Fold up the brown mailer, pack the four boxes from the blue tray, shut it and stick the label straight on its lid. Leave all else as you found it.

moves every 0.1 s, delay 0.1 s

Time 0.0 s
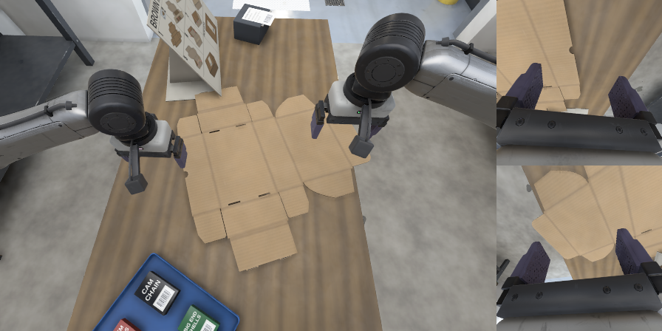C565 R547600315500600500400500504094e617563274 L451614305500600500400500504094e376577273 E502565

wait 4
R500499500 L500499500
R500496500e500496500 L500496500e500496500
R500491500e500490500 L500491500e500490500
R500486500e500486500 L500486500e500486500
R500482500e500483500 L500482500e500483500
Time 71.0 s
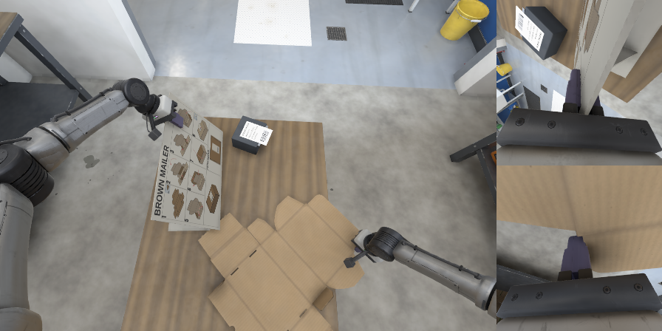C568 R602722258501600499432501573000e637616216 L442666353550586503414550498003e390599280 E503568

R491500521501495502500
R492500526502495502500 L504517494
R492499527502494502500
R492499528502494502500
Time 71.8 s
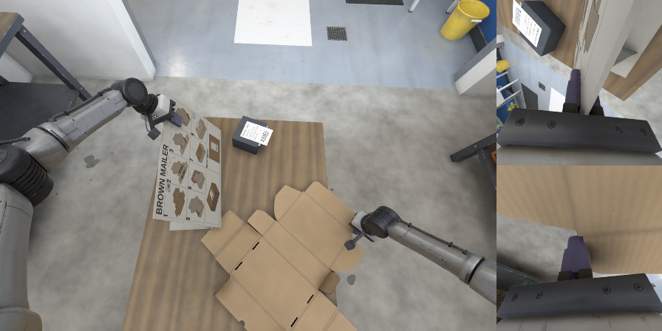C568 R602722275501600499423501564000e633619226 L441666354550586504414550495003e390599280 E503568

R502499519500495500500
R502499515500496500500
R500499512501497500500
hold
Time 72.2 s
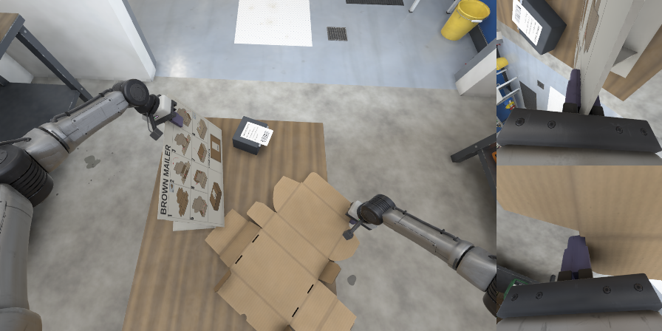C568 R600722284500600499419500558000e630621231 L441666354550586505414550493003e390599280 E503568

hold
hold
R502499500
R503499499
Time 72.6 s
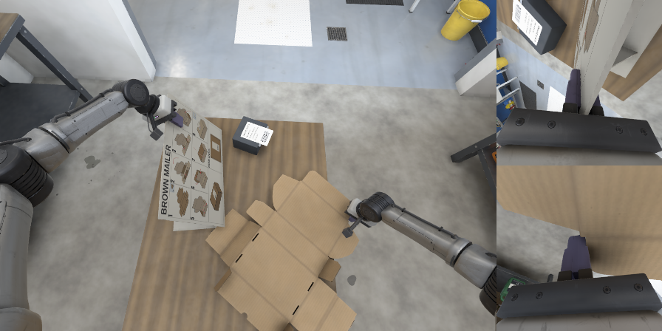C568 R600722286500600500418500557000e629621231 L441666354550586505414550493003e390599279 E503568

R504499497
R507499494500501500500
R511499490500502500500
R514500487500503500500
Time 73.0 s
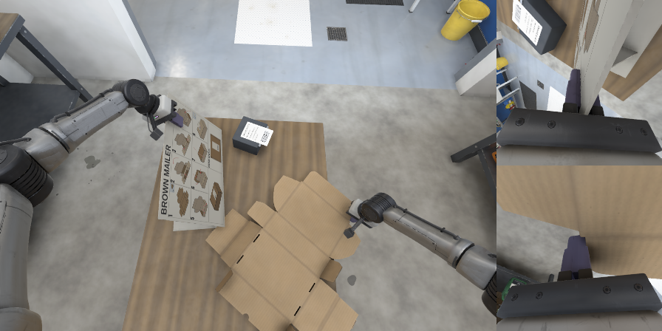C568 R602722285500600500419500558000e630621231 L441666354550586505414550493003e390599279 E503568

R515500485500503500500
R514500485500503500500
R512500486500503500500
R509500489500502500500
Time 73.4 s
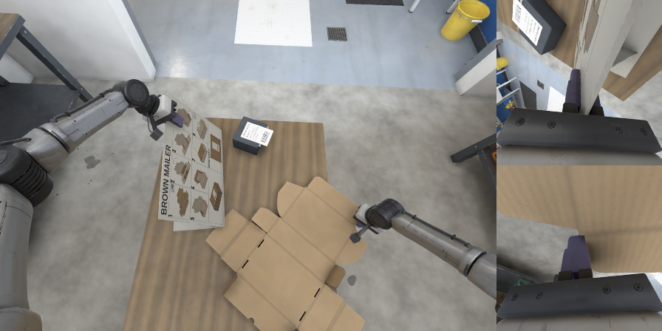C568 R607722280500600500421500562000e633618227 L441666354550586505414550493003e390599279 E503568

R507500492
hold
hold
hold
hold
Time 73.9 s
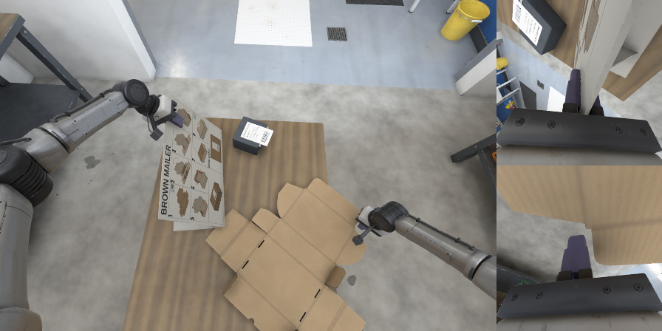C568 R608722279500600500422499563000e634618225 L441666354550586505414550493003e390599279 E503568

hold
R503501494
hold
R504500494
R503500496
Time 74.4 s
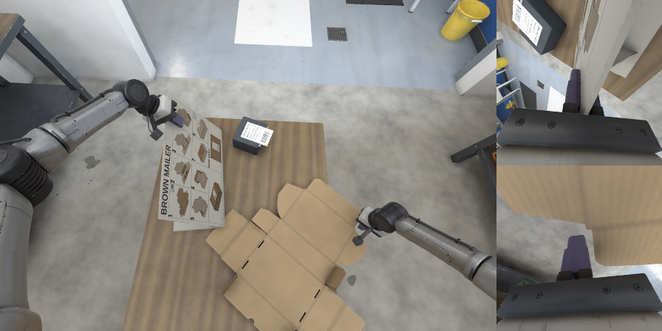C568 R609722278500600500422500563000e634618225 L441666354550586505414550493003e390599279 E503568

hold
hold
R504494495 L505513492499504498500
R505487493499501500540 L503509495499503498500
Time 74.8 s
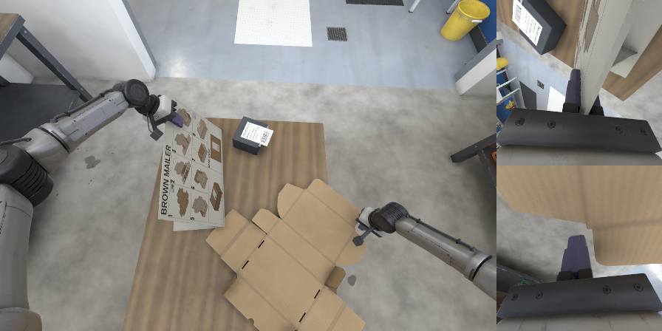C568 R609722278500600500422499563000e634617225 L441666354550586505414550493003e390599279 E503568

R508478492 L501505498499501498500
R506472491500501500500 L500502500499500498500
R501469484500502500500 L500501501
R493471474 L500501500499500499500
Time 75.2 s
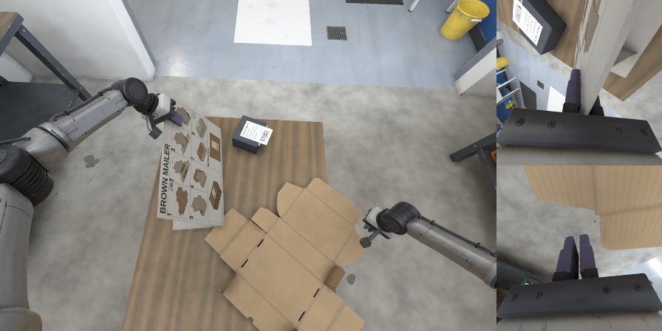C568 R611711275500600500423500564011e638611222 L441666355550586505414551493003e390599280 E503568

R485473463500501500500 L501501498
R479474454500501500500 L501501496499501499500
R476474450 L502501494e498497500
R474476451500502500500 L503501491499503499500
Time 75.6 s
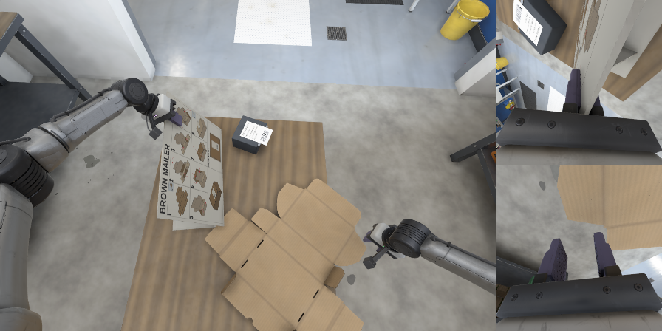C568 R604699258500600500424500566040e645601213 L441666354550586505414551493003e390599280 E503568

R470480453 L503501490499504499500
R466486455499501501500 L503501488499504499500
R460492458499501501500e498507497 L502501489499504499500
R454496460 L503501490499504499500
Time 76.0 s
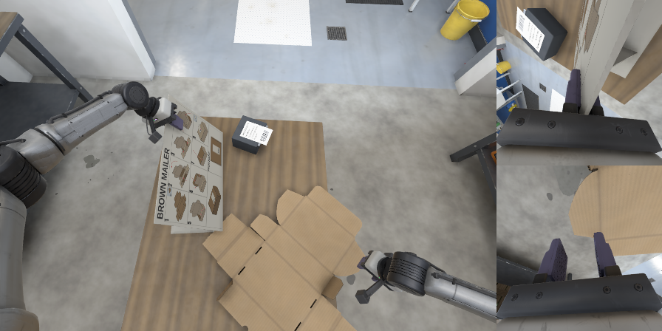C568 R591691238500600500426500567040e647595206 L442666350551586503414551496003e388598279 E503568

R453498463500502500500 L503501493
R455499464 L502501495499502499500
R465499472
R476500481 L500501498499501499513
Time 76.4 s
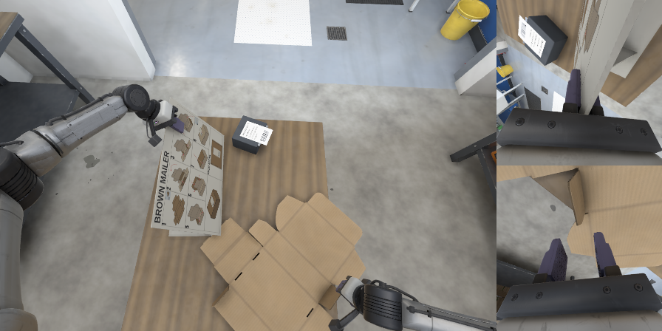C568 R571690223500600500427500569040e644606205 L443666348551586502414551499003e387598278 E503568

R488500490500501500500
hold
hold
hold
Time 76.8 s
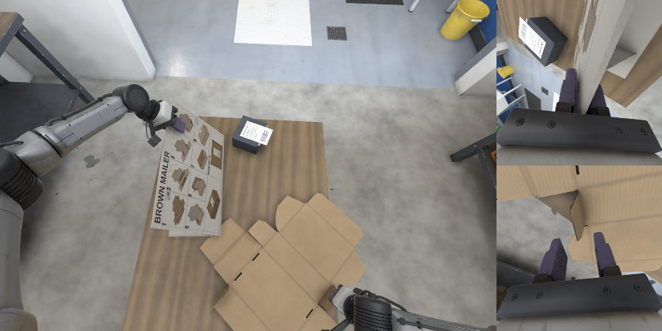C568 R567690219500600500428500569040e641611204 L443666348551586501414551499016e387598278 E503568

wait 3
L500500501
L499498505
L498495510
L498495518
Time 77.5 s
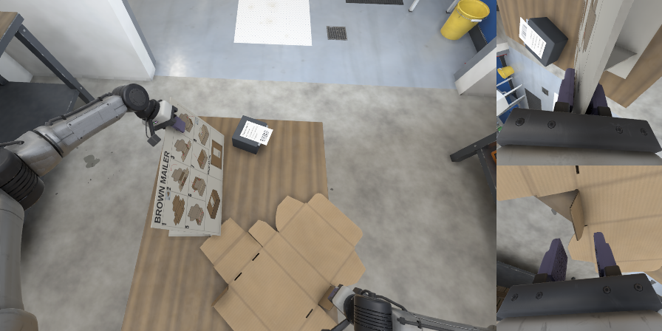C568 R567690219500600500428500569040e641611204 L443666348551586501414551499016e387598278 E503568

L499498524
L501501523
L502503518
L502506510
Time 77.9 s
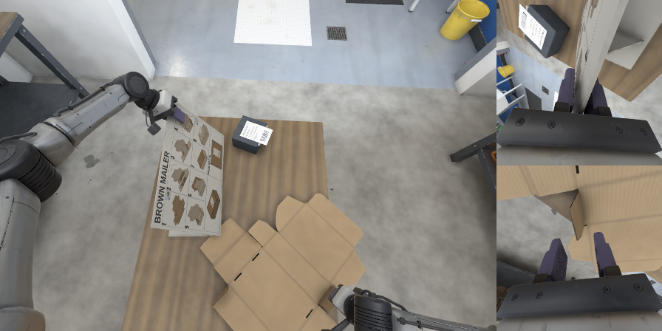C568 R567690219500600500428500569040e641611204 L442665357552586501414552499016e395599283 E503568

L503506503500500500484
L503504500
hold
hold
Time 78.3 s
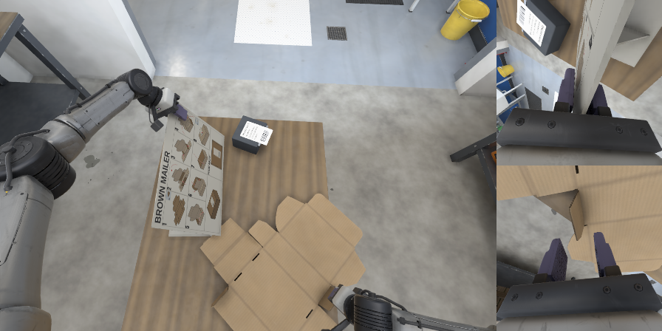C568 R567690219500600500428500569040e641611204 L443666360552586501414552499016e399600285 E503568

hold
hold
hold
hold
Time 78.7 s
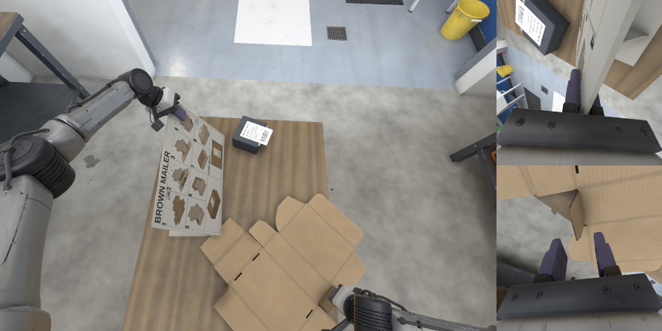C568 R567690219500600500428500569040e641611204 L443666360551586501414551499003e399600285 E503568

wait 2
R500500500
R499500502
R499500503
hold
R500500500
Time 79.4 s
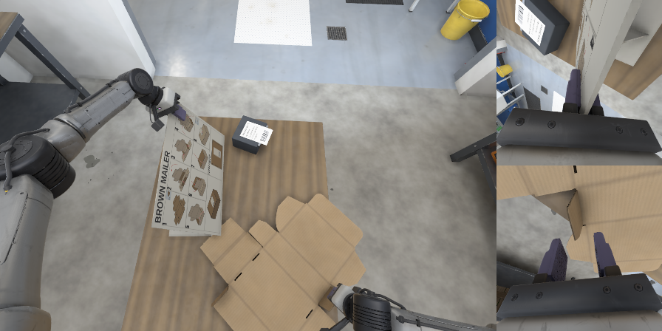C568 R567690220500600500428500569040e641612205 L443666360550586501414550499003e399600285 E503568

hold
hold
R501503499 L501505498
R501509498 L501506498
R501517497 L501508498
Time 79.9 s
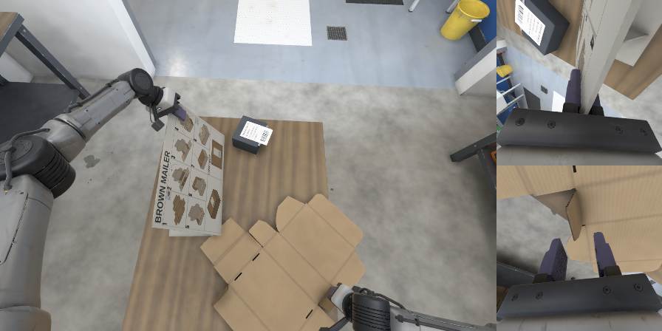C568 R567691220500600500428500569040e640612205 L443666360550586501414550498003e399600285 E503568

R501525497 L500510498
R501531499 L500511498
R499533500 L500513498
R498531501e490516504 L500515497
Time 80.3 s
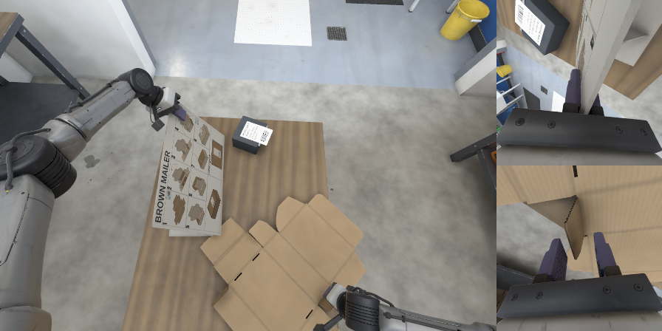C568 R567702220500600500428500569040e638617204 L443666360550586501414550498003e400600285 E503568

R498527502 L500517497
R498520502
R499513500 L500518496
R500507499
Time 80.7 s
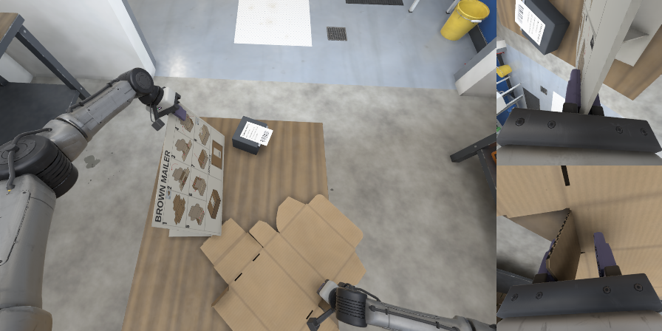C568 R565713221500600500428500569040e634623205 L443666361550586500414550498003e400600285 E503568

hold
R501501498
R501500498500501500460
hold
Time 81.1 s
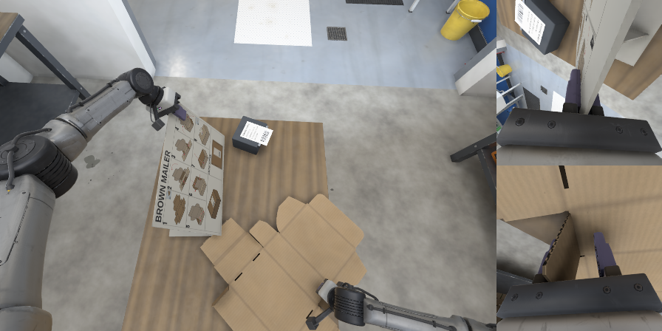C568 R565714221500600500428500569040e633624205 L443666361550586501414550498003e400600285 E503568

hold
hold
hold
hold
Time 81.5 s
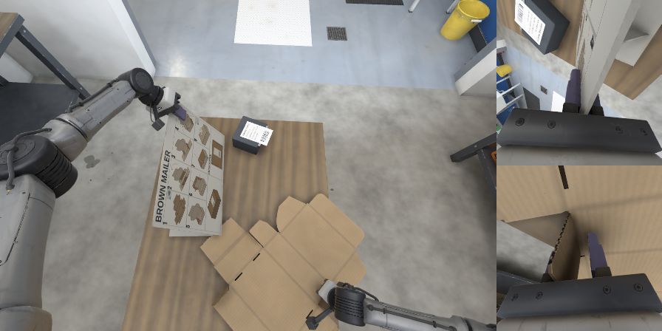C568 R565714221500600500428499570021e633624205 L443666361550586501414550498003e400600285 E503568

hold
hold
R500500500500499500500
R501500498
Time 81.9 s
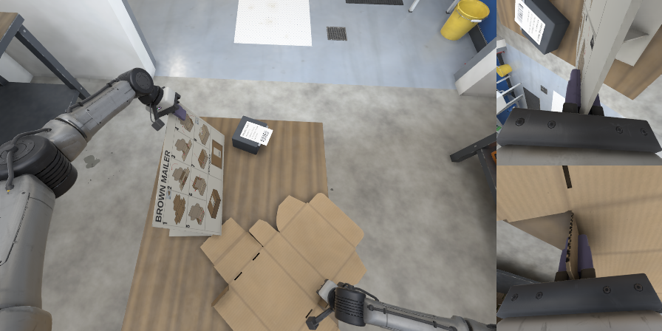C568 R566714220500600500429500570002e633624205 L443666361550586501414550498003e400600285 E503568

R503500497500499500500
R503498496499499499500
R503494496496499496500
R501488497493499492500
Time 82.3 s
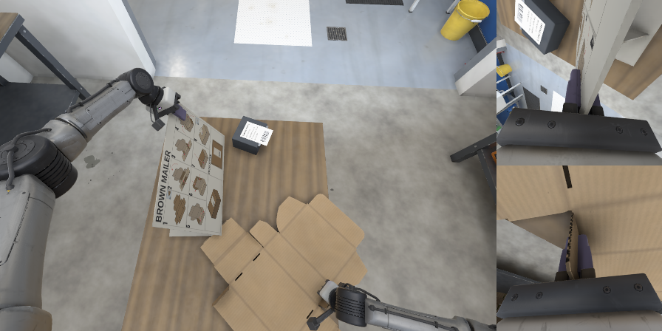C568 R566714220501600499429501570002e633624205 L443666361550586501414550498003e400600285 E503568

R500482499490499489500
R498480500489499488500
R498480501489499489500
R497482502489499490500
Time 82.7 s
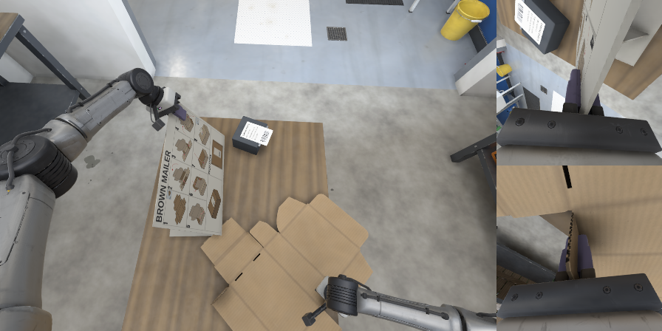C568 R565706221516597484430523568002e631626209 L443666361550586501414550498003e400600285 E503568

R496485503490499490500e488511518
R496492503493499493500
R496499503497499496500
R497501502
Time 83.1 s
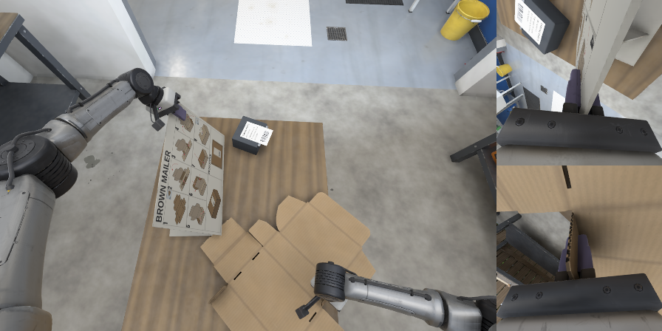C568 R564701222528592472434540564002e626631215 L443666361550586501414550498003e400600285 E503568

R497501502
R497501502502499502500
R497501503504499504500
R497501502506499507500
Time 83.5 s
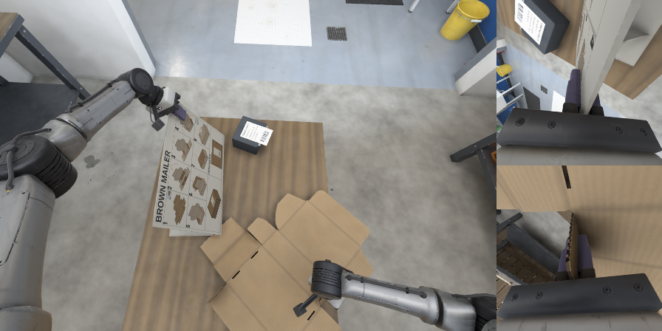C568 R563701223528592472434540564002e624632216 L443666361550586501414550498003e400600285 E503568

R498501502508499509500
R498500501510499510500
R499500501509499509500
R499500500506499506500
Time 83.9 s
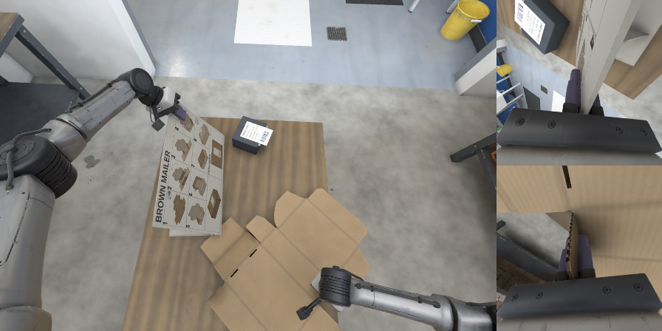C568 R562702224517597483431524568002e628629213 L443666361550586501414550498003e400600285 E503568

hold
hold
R500500499501499500500
R501500497504498497500
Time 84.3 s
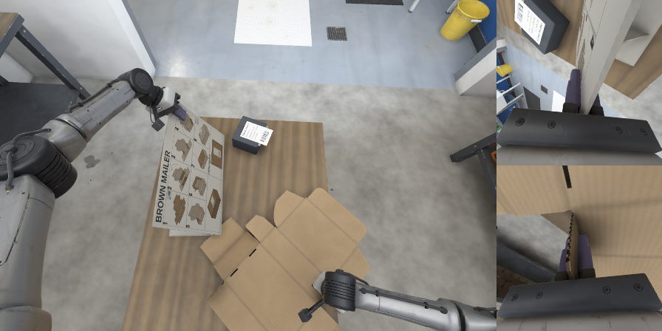C568 R562702224514598486430519569002e630627212 L443666361550586501414550498003e400600285 E503568

R503500495508497495500
R502499493510496493500
R502499493510496491500
R501499492511494490500
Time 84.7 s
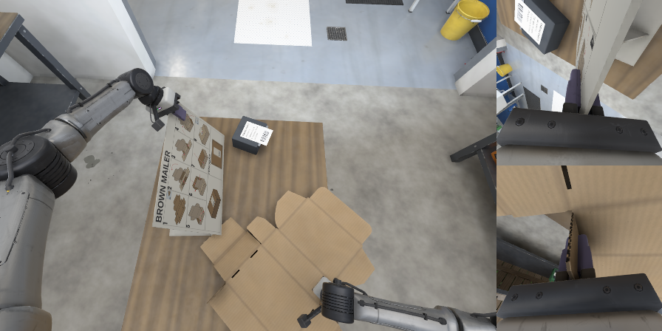C568 R563701222521598498431517570002e629628209 L443666361550586501414550498003e400600285 E503568

R501499492512492489500
R500499492512491489500e489513497
R499500493512491488500e487514499
R497498495511491488500
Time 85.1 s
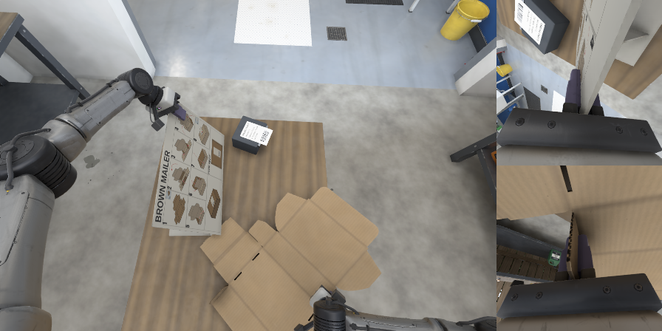C568 R563701220535592516429515569002e626633206 L443666361550586501414550498003e400600285 E503568

R497497495508492489500 L501517495
R497498497504493491500
R497500499501493494500
R496501500
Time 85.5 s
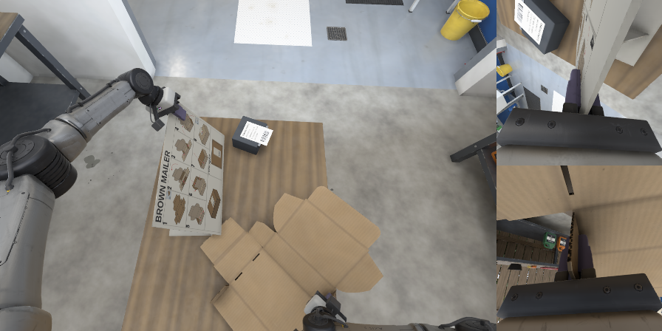C568 R562700219545585528428516568003e621638205 L443666361550586501414550498003e400600285 E503568

R495502502
R494502504
R493502505
R491502506501496500500
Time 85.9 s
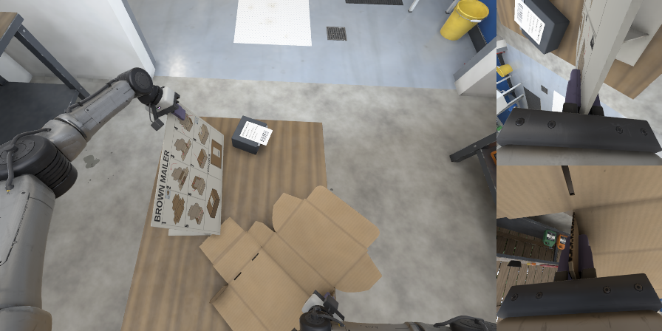C568 R562700219547584528428518567004e619639205 L443666361550586501414550499003e400600285 E503568

R490502507
hold
R493501505
hold
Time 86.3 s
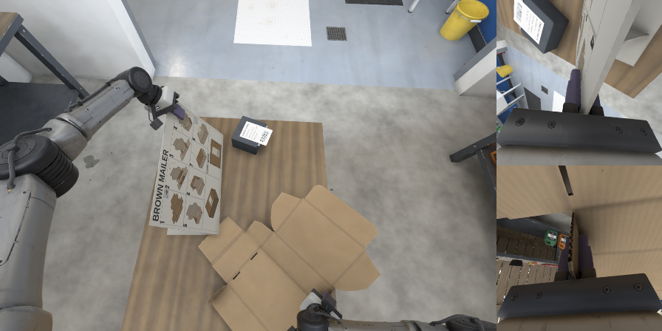C568 R561700220547584527429518568003e617640206 L442666361550586501414550499003e400600285 E503568

hold
R493502505500493507500 L504519492
R494504508500492513500 L504520492
R496504511501492515500 L505521492
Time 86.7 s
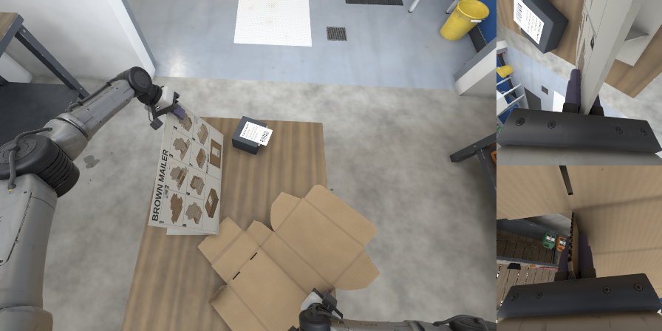C568 R561701221542586527427515567003e619639206 L442666362550586501414550500003e401600286 E503568

R495504513502492516500 L505522492
R495504515504491516500
R496504518505490516500e519479508 L505523491
R497502521506489515500
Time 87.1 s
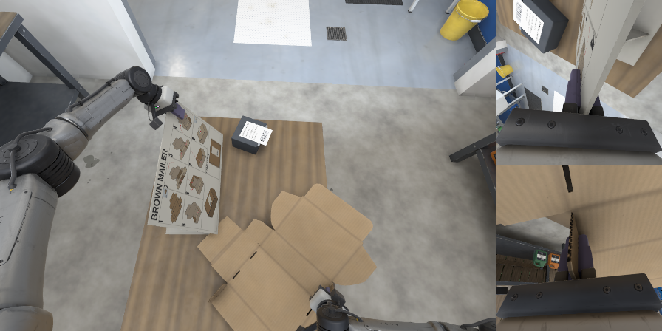C568 R563702223523593528422500563003e627631206 L442666362550586501414550500003e401600286 E503568

R497501523507489512500
R498501521508489510500
R498500521508489508500
R497500521506490505500
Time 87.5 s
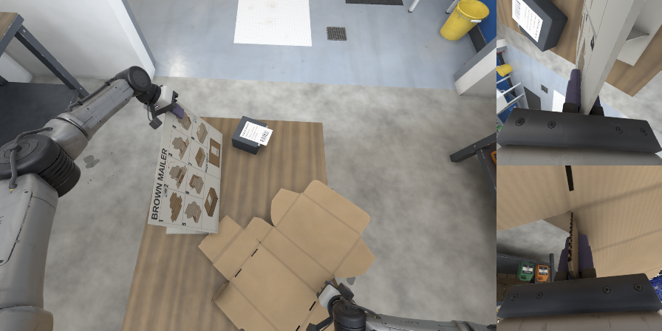C568 R565703227508594533418487556003e634623207 L441666362550586502414550499003e401600286 E503568

R496501520505491503500
R495501519
R494501517505493503500
hold
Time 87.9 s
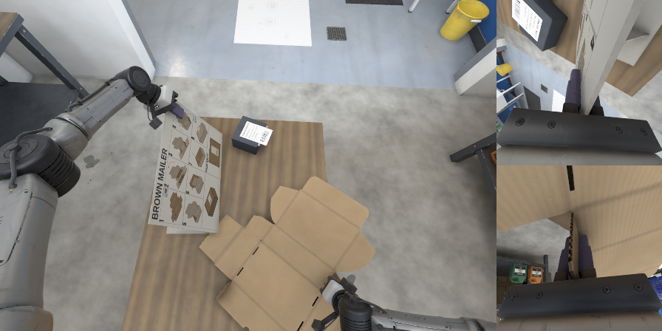C568 R567703231506594534416486553004e636620208 L441666362550586502414550499003e401600286 E503568

hold
hold
hold
R491500512504493503500
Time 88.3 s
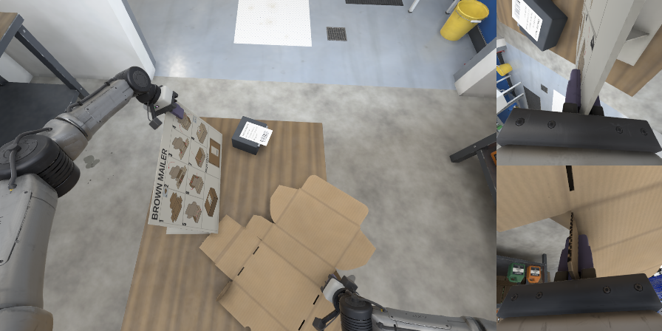C568 R568703232506594535416486552003e636619208 L441666362550586502414550499003e401600286 E503568

R492500515
R494501518504492503500
R495501520504491503500
R496501524505490503500
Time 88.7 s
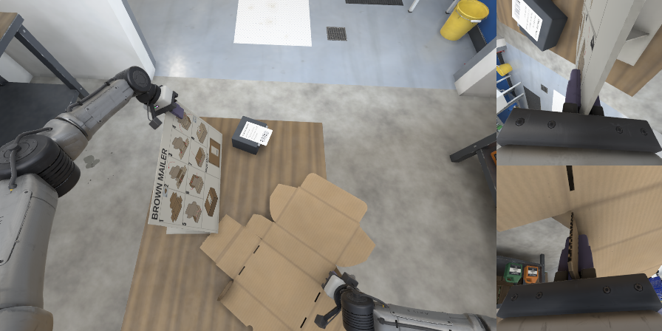C568 R569703234505594534414486550003e636618209 L441666362550586502414550499003e401600286 E503568

R497500527505489503500
R498500529505488503500
R498500532505488503500e502493515
R497500534505487504500 L513522487
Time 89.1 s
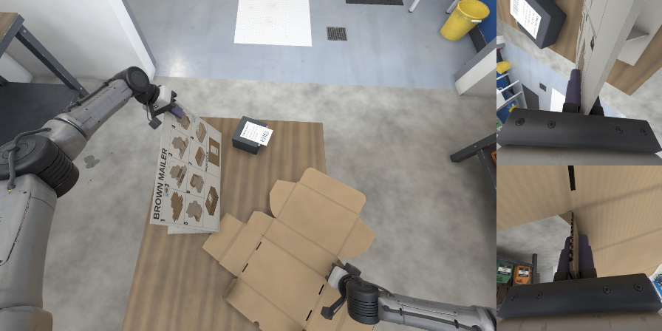C568 R572703241502594534411487543005e638615212 L440666363550586503414550497003e401600285 E503568

R496500536505487504500
R495500536506487504500
R494500536507487504500
R492499535507487504500 L518522486
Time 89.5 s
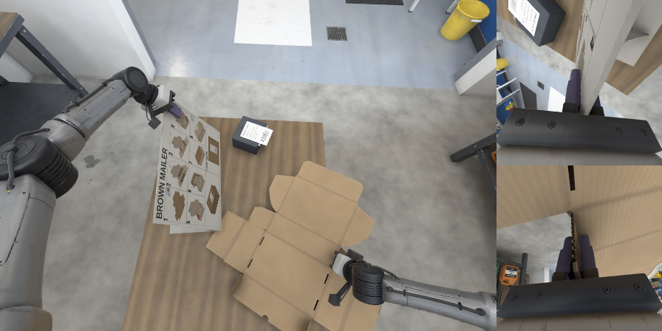C568 R576703250499595532407487535007e639612216 L439667363550586504414550494003e400600285 E503568

R490499534506487505500
R488499532507488505500
R487499529507489505500
R486500526507489505500
